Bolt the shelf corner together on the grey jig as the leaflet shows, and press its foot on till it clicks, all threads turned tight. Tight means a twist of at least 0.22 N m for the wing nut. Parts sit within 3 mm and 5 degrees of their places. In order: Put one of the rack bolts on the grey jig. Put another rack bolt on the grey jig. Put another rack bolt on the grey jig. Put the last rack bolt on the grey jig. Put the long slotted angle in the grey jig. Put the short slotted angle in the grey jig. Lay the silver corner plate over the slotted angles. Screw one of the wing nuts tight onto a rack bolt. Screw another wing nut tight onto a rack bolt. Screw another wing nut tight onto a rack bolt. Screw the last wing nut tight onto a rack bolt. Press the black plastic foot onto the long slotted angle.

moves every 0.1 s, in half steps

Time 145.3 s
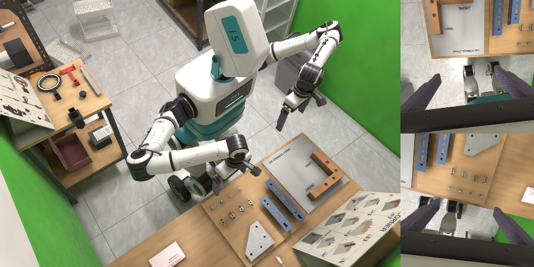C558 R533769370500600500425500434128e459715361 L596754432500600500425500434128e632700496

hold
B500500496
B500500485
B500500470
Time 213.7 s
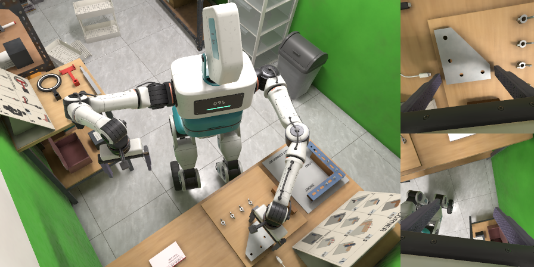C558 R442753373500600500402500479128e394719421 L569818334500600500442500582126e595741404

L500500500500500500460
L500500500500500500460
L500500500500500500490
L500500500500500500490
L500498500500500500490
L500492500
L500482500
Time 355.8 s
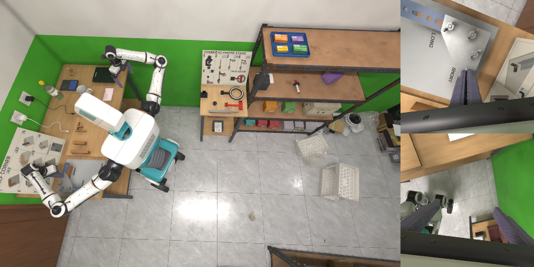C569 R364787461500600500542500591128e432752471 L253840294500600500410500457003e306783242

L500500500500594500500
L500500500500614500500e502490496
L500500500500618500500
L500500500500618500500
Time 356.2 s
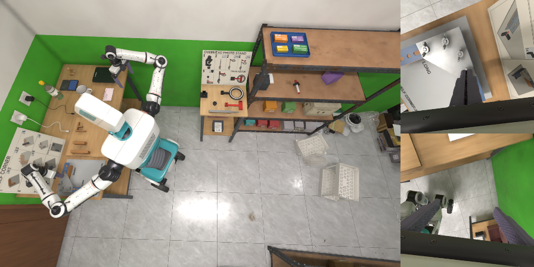C569 R364787461500600500542500591128e432752471 L253840294500600500406500534003e306782241

L500500500500618500500
L500500500500618500500
L500500500500618500500
L500500500500616500500
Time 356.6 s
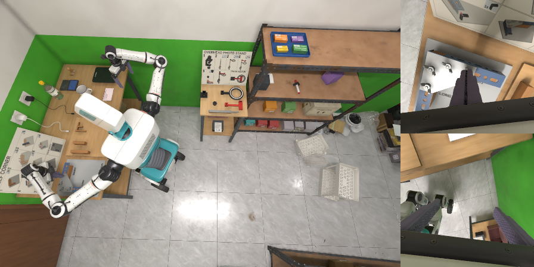C569 R364787461500600500542500591128e432752471 L253840294500600500468500595003e306782241

L500500500500616500500e498494501
L500500500500618500500
L500500500498618501500
L500500500498618501500
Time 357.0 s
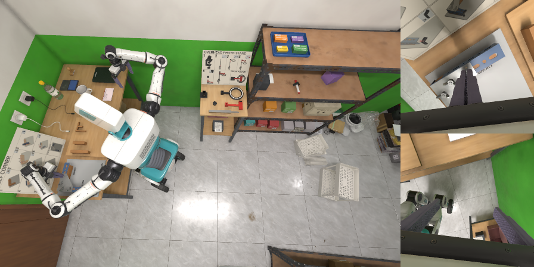C569 R364787461500600500542500591128e432752471 L253840294500600500553500585003e306782241

L500500500500618500500
L500500500500618500500e498496501
L500500500500618500500
L500500500500618500500
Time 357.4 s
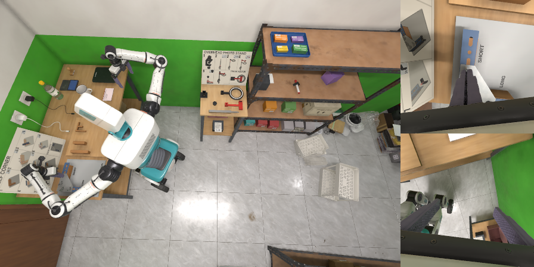C569 R364787461500600500542500591128e432752471 L253840294500600500599500511003e306782241

L500500500500618500500
L500500500500618500500e500496500
L500500500501618502500
L500500500501618502500
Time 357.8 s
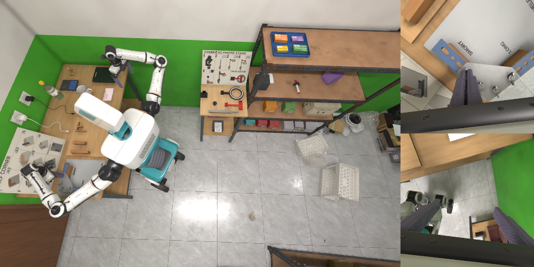C569 R364787461500600500542500591128e432752471 L253840294500600500571500429003e306781241

L500500500500618500500
L500500500500618500500
L500500500500618500500e502490496
L500500500501618502500
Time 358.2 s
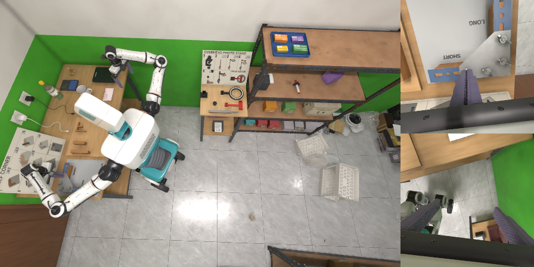C569 R364787461500600500542500591128e432752471 L253840294500600500489500401003e306781241

L500500500500610500500
L500500500500568500500
L500500500500524500500
hold
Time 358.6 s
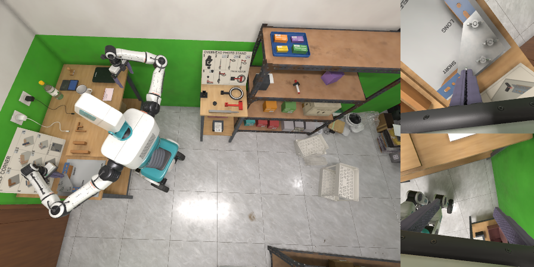C569 R364787461500600500542500591128e432752471 L253840294500600500440500420003e306781241

hold
L500500500500500500524
hold
hold
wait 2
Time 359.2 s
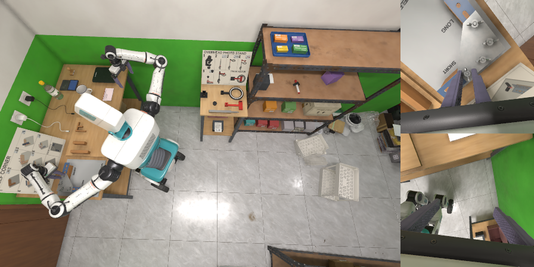C569 R364787461500600500542500591128e432752471 L253840294500600500440500420027e306781241

hold
L500498500500492500500
L500488500500450500500
L500480500500406500500
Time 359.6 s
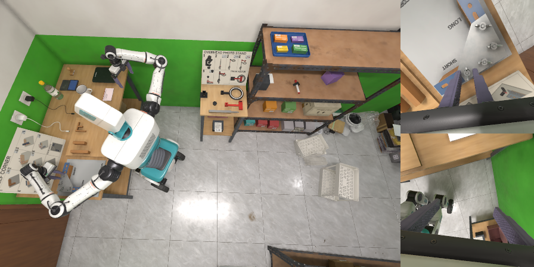C569 R364787461500600500542500591128e432752471 L253839294500600500463500407027e306780241

L500484500500386500500
L500496500500382500500
L500500500500382500500e498496501
L500500500500382500500
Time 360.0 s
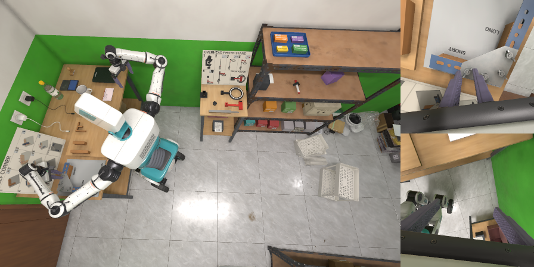C569 R364787461500600500542500591128e432752471 L253837294500600500549500413027e306780241

L500500500500382500500
L502502499500382500500
L500500500500382500500
L500500500499384498500e500496500
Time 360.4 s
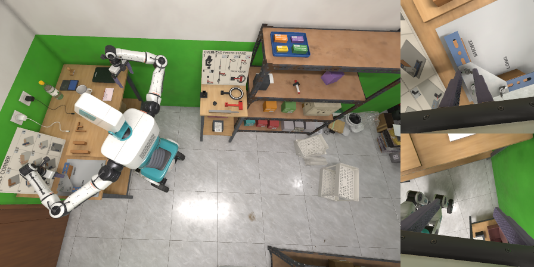C569 R364787461500600500542500591128e432752471 L253838294500600500599500484027e306781241

L500500500499384498500
L500500500500382500500
L500500500500382500500
L500500500500382500500
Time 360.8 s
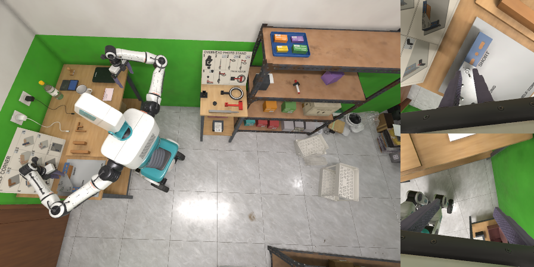C569 R364787461500600500542500591128e432752471 L253837294500600500574500567027e306781242

L500500500500382500500
L500500500500382500500e500498500
L500500500500382500500
L500500500500382500500
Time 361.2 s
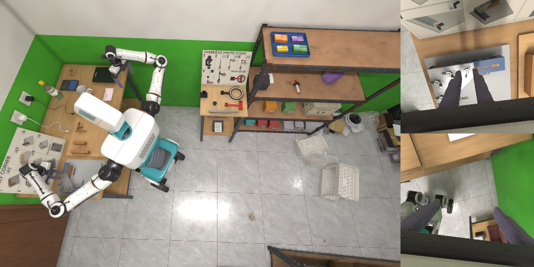C569 R364787461500600500542500591128e432752471 L253837294500600499494500600027e306781242

L500500500502384499500
L500500500502384499500e502496496
L500500500500382500500
L500498500498382501500
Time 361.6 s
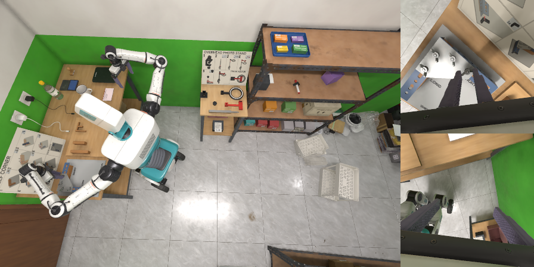C569 R364787461500600500542500591128e432753471 L253837294500600500419500558027e306781242

L500500500500382500500
L500502500500382500500
L500504500500382500500
L500506500500390500500e500498500
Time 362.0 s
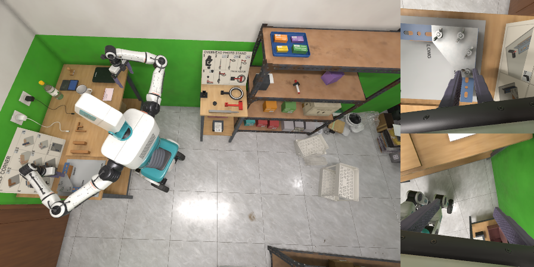C569 R364787461500600500542500591128e432752471 L253838294500600500404500473027e305782242

L500512500500432500500
L500516500501476502473
hold
L500502500
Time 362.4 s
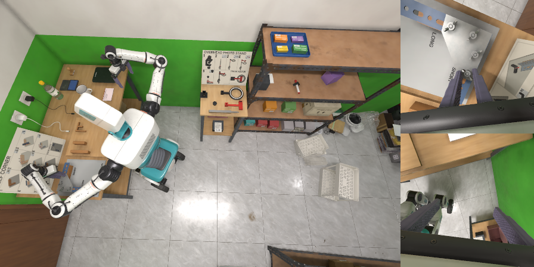C569 R364787461500600500542500591128e432752471 L253840294500600500411500454015e306782241

L500500500500502500500
hold
hold
L500500500500508500500
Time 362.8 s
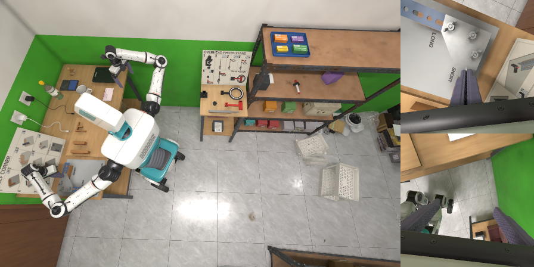C569 R364787461500600500542500591128e432752471 L253840294500600500410500456003e306782241

L498500501500550500500
L498500501500594500500
L500500500500614500500
L500500500500618500500
